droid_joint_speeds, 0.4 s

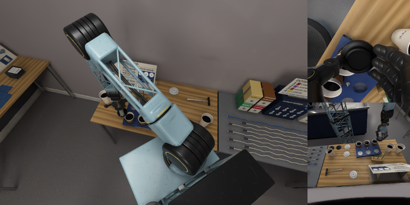R joints -19 61 -7 112 44 8 -19, 620 117 161, 4 -1 -100, 98 -17 4, 55, tips 0 -40 176, 30 37 178, 0 38 178, -30 37 178. Torso joints 839. Base. Camera 0 169 1176, 47 -26 -84, -49 -87 0

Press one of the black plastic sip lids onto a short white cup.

[0.39, -0.04, 0.23, 0.24, -0.10, -0.28, -0.19, 0.66, 0.000, 0.000, 0.000, 0.000, 0.000, 0.000, 0.000, 0.000, 0.000, 0.000, 0.000, 0.000, 0.000, 0.000, 0.000, 0.000]
